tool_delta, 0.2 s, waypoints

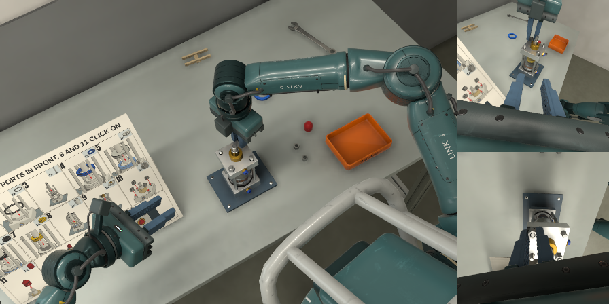R -71 863 498, -1 100 0, 69 1 -72, 12. L -216 795 314, 59 47 66, 74 0 -67, 28. Base. Camera 1019, -10 88 47, 99 11 0

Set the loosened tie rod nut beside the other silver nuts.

R500500500500501465488 B500500500
